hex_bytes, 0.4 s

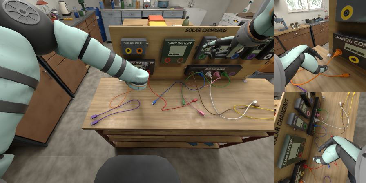R 273 171 356, -53 45 71, 64 76 0, 11, tips 13 23 104, 13 56 106, 5 36 62. L -48 372 411, 21 79 58, 94 0 -35, 13, tips 13 -21 104, 12 -57 105, 5 -36 62. Base. Head 0 42. Camera 503, 0 76 64, 100 0 0

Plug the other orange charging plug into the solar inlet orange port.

8028057FB800800800DDC8008008008008008008008008007FA8478F5800800800D75800800800800800800800800800800800800800800
